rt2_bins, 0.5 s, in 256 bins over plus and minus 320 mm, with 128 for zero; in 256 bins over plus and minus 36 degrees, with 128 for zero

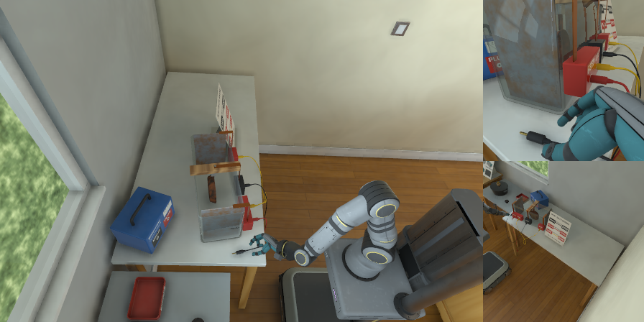R 486 -37 873, 72 17 -68, 23 -97 0, 16, tips 12 19 105, 13 59 105, 5 37 62. Base. Camera 602 404 1906, -5 -65 -76, -100 1 7

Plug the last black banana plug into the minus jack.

0 138 127 123 131 130 128 222 128 129 128 128 128 128 128 128 128 128 128 128
